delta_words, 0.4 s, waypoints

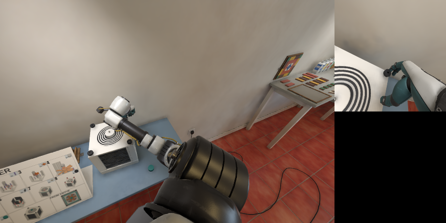R -243 567 549, 0 100 0, -18 0 98, 72, tips 15 4 125, 24 93 125, 7 89 125, -10 40 66, -21 39 60. Base. Head -64 42. Camera 795, 0 67 74, 100 0 0

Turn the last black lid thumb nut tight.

R right 4 near 28 tipaway 0 close 4t500500500i499493500m500500500r500500500l500500500 B500500500 E501500
